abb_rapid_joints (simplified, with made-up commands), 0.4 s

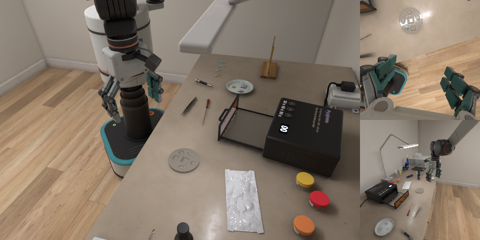R joints 13 48 130 0 90 -26, 721 -156 909, 0 0 -100, 23 -97 0, 108. Torso joints 126. Camera 1249 -271 1281, -71 32 -63, 44 90 -4
MoveAbsJ [12.7,48.2,130.0,0.0,89.9,-25.9], v10, fine, tool0;
g_MoveTo 108.3;
Set_torso [125.9];

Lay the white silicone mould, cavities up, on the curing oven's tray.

MoveAbsJ [7.3,58.7,128.5,0.0,89.9,-27.6], v300, fine, tool0;
g_MoveTo 105.4;
